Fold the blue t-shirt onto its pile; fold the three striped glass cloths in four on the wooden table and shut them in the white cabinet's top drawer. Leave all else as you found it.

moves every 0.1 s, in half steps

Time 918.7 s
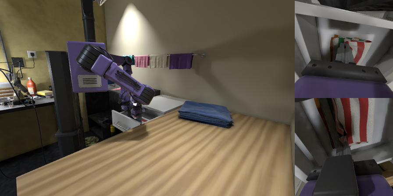C516 R485623503510598517571481567005e493542418 L462623527518598509571481567005e448504575

hold
hold
hold
hold
hold
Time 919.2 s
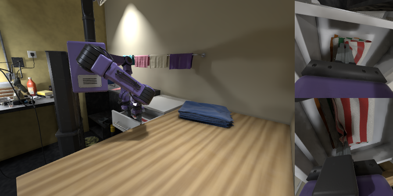C516 R485623503510598517571481567005e493542418 L462623527518598509571481567005e448504575

hold
hold
hold
hold
hold
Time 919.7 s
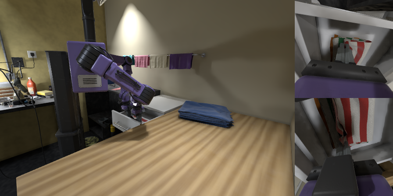C516 R485623503510598517571481567005e493542418 L462623527518598509571481567005e448504575

hold
hold
hold
hold
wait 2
R498502501500500500514 L497502503500500500514
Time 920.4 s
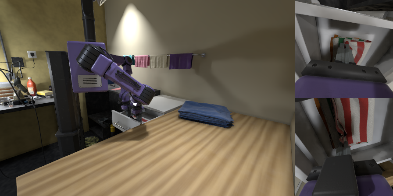C516 R485623503510598517571481567005e493542418 L462623527518598509571481567005e448504575

R498502501500500500513 L497502503500500500513
hold
hold
R495504496498500501500 L494504498498500501500
R490506491494500507500 L490506493494500505500
R480504482488500513500 L480504484488500511500
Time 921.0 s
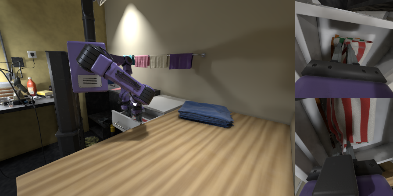C516 R485623502509598516572482568018e493542418 L462623526517598508572483568018e448504575

R471500472482500518500 L470500474484500518500
R469484472482500518500e511492483 L468484474482500520500
R478462483485500514500e516484480 L478462483487500515500
R491442495e521478479 L491442495491502508500
R499432502494502505500e525470480 L501432504
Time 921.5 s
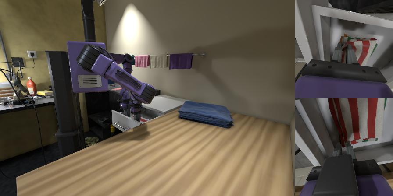C516 R480620497499600507573496569018e495540418 L458620522506600498573497569018e448497575

R503430503497504503500e527466481 L504432507498504501500
R505430504498506501500e527464479 L508432507499506502500
R510430503498508501500e526464476 L512434508499508502500
R512432502e524466474 L517434507499508502500
R515434500498508501500 L519434508499506502500
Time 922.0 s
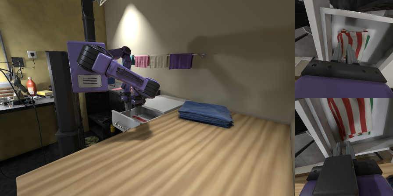C516 R482603498497600505576499566018e499533417 L460603522505600496576499565018e445481575

R517434499 L523436507499506502500
R515440498499506502500 L523442507499506502500
R513452498499506502500e517474472 L519454506500506500500
R509470498e512484474 L513470504500504500500
R504486501e507496477
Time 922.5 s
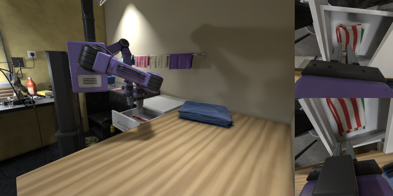C516 R486591497496600505578500562018e503526416 L465591523504600496578500562018e442467571

hold
R499500504 L496502505
hold
hold
R484502489499496496511 L500498515500502500500
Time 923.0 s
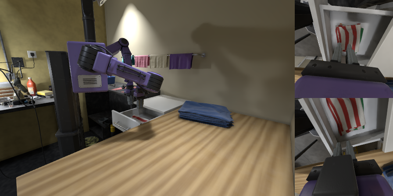C516 R486590497496600504579500562018e503526416 L465590523503600496579500562018e442466570

R467504478500492494500 L504490528502504501500
R443508460501488490500e505504456 L508478550502506501500e479476500
R425512450502484488500e504510451 L510470564502508501500e464474508
R414516445503486484500e500516450 L512464572502510501500e454476515
R410522446505488485500e499518456 L511464574504510501500e454480513
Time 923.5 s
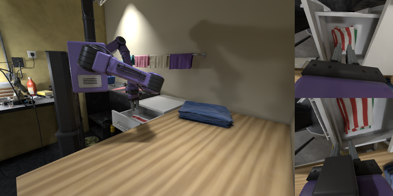C516 R476592489503600506573494568029e503527412 L468585532503600496581500558018e433462574

R408526452508494486500e496522459 L510462572503512503500
R411534455513498485500e492528462 L510462572503512503500
R421550464515500484500e485538466 L511462576503514503500
R433570474516500482500e479548467 L509462580504514501500
R450588485515500484500e474552467 L508468578504514501500
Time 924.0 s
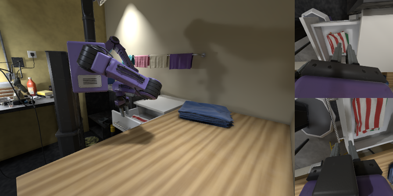C516 R458600480515598515570479569029e500534410 L471577547501600498586500550018e418461580

R467596492515500486500e474548467 L505476566504512501500
R482588497512500489500e481536467 L504486551504510501500
R492572500509498492500e488522471 L502490536
R498544499 L499496523502504501500
hold
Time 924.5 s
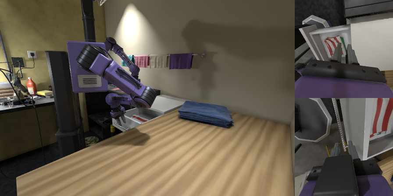C516 R454616478522595523567468567029e494543409 L472573556500600499590500545018e411463582

R498506501501500498500
hold
hold
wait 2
L494500505
L493500504
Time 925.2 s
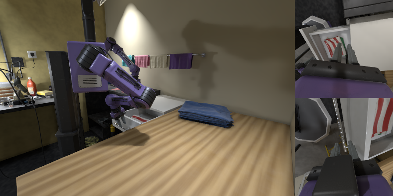C516 R454617478523595523567467567029e494544408 L472573557500600500590500544018e411463582

hold
hold
hold
R499510502
R501520504
R503532505501500498500
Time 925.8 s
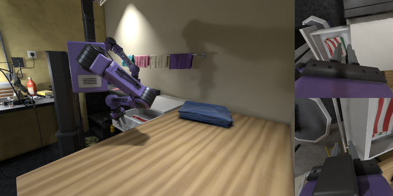C516 R455618479523595523567467567029e494544409 L472573557500600500590500544018e410463582

R502540507502500499500
R504544507
R505546510
R505538510e500502485
R506530508
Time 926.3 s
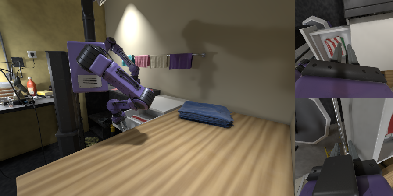C516 R456626480524594524567466566029e492546410 L472573557500600500590500544018e410463582

R503518505
hold
hold
hold
R497502503501500498471
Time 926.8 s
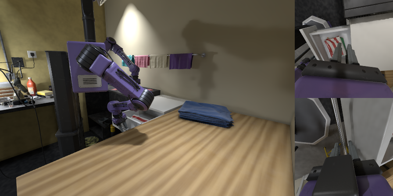C516 R457628481524594524567466566029e492546410 L472573557500600500590500544018e410463582

hold
hold
R498502501
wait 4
R505502510
R515502519501500498500
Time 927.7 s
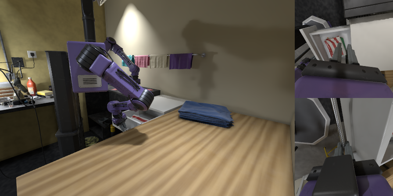C516 R457628481524594524567466566012e491546410 L472573557500600500590500544018e410463582

R531502534504500495500
R542502548506500493500
R550502555509500492500e514482502
R552502557509500492500e512484502
R550502555507500492500e510486501
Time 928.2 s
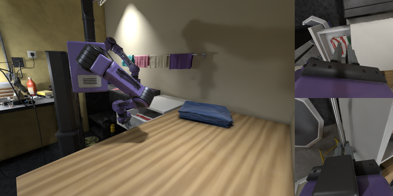C516 R466628490528592528565460565012e492544414 L472573556500600500590500544018e410463582

R549502554507500492500
R549502552507500492500
R549500554507500492500
R549500554506500493500
R549500554506500493500e508488507
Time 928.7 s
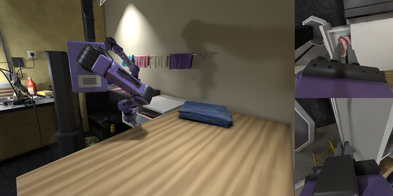C516 R477628501533589532563454563012e493542419 L472573556500600500590500544018e411463582

R549500554506500493500
R547500554506500493500
R549500554507500492500
R547500554509500492500
R547500554509500492500
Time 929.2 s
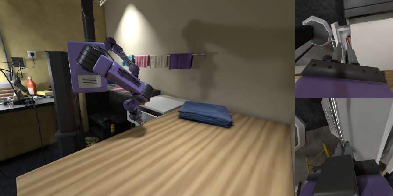C516 R488628511537586536561448560012e492541425 L472573556500600500590500544018e410463582

R547500552509500492500e499494510
R547500552509500492500e497496511
R547500552507500492500e496496513
R547500552506500493500e497494518
R545500551e496492520
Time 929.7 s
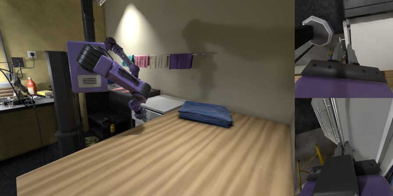C516 R499628522541582541558443558011e489540431 L472573556500600500590500544018e411463582

R539500545503500497500
R529500536
R515500521
hold
hold
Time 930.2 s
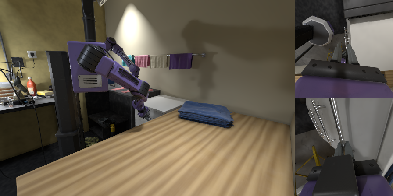C516 R505628528541581541558442557011e487539436 L472573557500600499590500544018e410463582

hold
hold
R494500500
R497500503
R500500506
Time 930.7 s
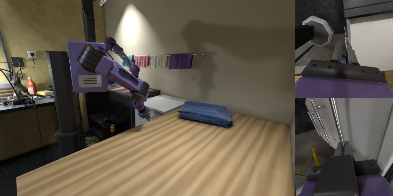C516 R505628528541581541558441557011e486539437 L472573557500600500590500544018e410463582

R500500506
R500500506 L494500505
hold
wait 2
R498500506500500500517
hold
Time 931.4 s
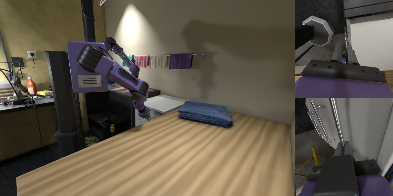C516 R505628529541581541558442557013e486539437 L472573557500600500590500544018e410463582

hold
hold
R497500497
R492492493
R487480488
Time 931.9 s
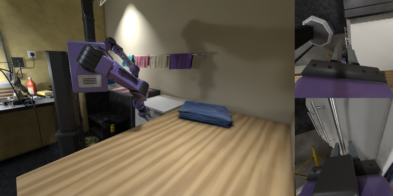C516 R505628529541581541558442557028e487539437 L472573557500600500590500544018e410463582

R480466482
R475458478e541482454
R471454477e540484451
R475458478
R480466482
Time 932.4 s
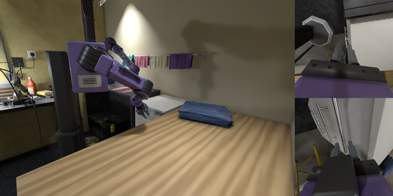C516 R500619524541581542558441557028e492536431 L472573557500600500590500544018e410463582

R485478487
hold
hold
hold
R492490491498500501540 L493500504500500500540
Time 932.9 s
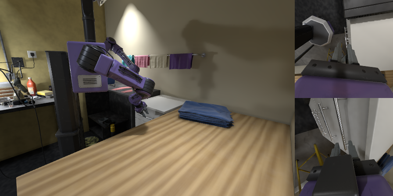C516 R499616522541581541558442557028e494535429 L472573557500600500590500544018e410463582

R484478476494500505540 L491498503500500500540
R475460457491500508540 L489496503500500500540
R469450443488500511500e539466439 L487494500500500500517
R466440433485500514500e541460431 L485494500
R467438428483500516500e540456430 L485494502
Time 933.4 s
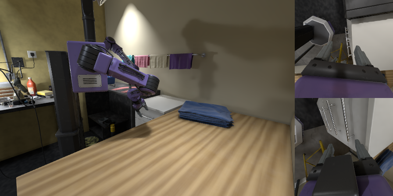C516 R493606512535587536562450561070e499530422 L470572556500600499590500544069e409462582

R470436426480500517500e539450432 L485496502
R472436425479500521500e536444434 L486494504
R475436424477500522500e533444431 L487496502
R479438425477500522500e529442431 L487496502
R482448434480500519500e521452435 L489496503
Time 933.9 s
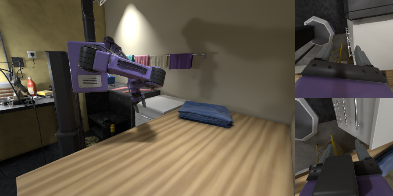C516 R489594497523594524567467566070e506519412 L469571556500600499590500544069e407461581

R488458448483500514500e515464442 L491496503
R492476471e509478457
R496490486
R496498499498500501500 L494502507
hold
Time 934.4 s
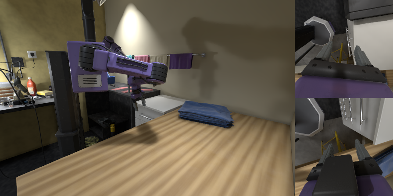C516 R488588490517597517569476568070e507514408 L468571555500600499590500544069e406461581

hold
L494500505
hold
hold
hold
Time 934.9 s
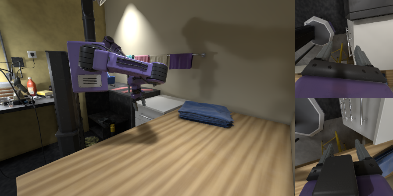C516 R488588490517597517569476568070e507514408 L468571555500600499590500544069e406461581

hold
hold
hold
hold
hold
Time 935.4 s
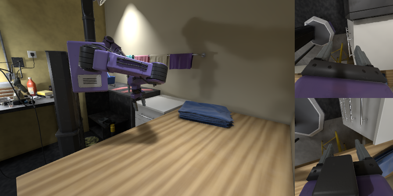C516 R488588490517597517569476568070e507514408 L468571555500600499590500544069e406461581

done
